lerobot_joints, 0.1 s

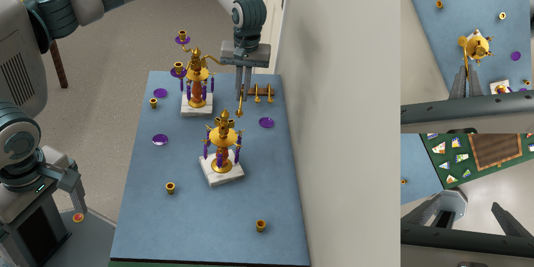R joints 109 47 -88 122 -70 97 -103, 478 -211 1180, 0 0 -100, 0 -100 0, 128. L joints 101 69 -99 108 94 -89 -31, 541 440 1055, 1 -2 -100, -93 -36 -1, 8. Torso joints 767. Base. Camera 893 -414 1821, -35 61 -71, 87 50 0
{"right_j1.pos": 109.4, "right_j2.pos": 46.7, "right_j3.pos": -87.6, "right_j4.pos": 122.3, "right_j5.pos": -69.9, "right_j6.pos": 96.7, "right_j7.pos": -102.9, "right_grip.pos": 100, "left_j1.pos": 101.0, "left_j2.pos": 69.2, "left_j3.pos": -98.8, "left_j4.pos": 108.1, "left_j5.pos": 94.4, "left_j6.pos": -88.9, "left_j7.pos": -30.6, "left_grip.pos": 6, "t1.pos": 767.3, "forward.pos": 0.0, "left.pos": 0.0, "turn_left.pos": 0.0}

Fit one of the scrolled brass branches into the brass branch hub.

{"right_j1.pos": 109.5, "right_j2.pos": 46.7, "right_j3.pos": -87.5, "right_j4.pos": 122.3, "right_j5.pos": -69.8, "right_j6.pos": 96.7, "right_j7.pos": -102.9, "right_grip.pos": 100, "left_j1.pos": 101.7, "left_j2.pos": 64.1, "left_j3.pos": -98.3, "left_j4.pos": 112.9, "left_j5.pos": 96.1, "left_j6.pos": -88.4, "left_j7.pos": -22.1, "left_grip.pos": 0, "t1.pos": 766.9, "forward.pos": 0.0, "left.pos": 0.0, "turn_left.pos": 0.0}
